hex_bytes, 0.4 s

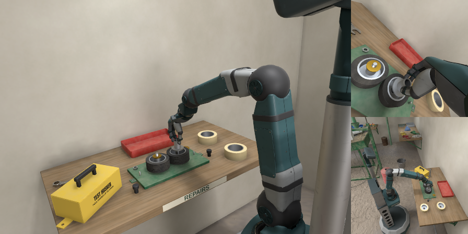R -28 468 1018, 0 100 0, -52 0 85, 23, tips 15 28 124, 23 65 125, 6 66 126. Base. Camera 1434, -2 34 94, 100 7 0

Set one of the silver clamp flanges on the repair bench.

80080173B800800800EC380983F7DE7FF7F07F28037E37EE800800800
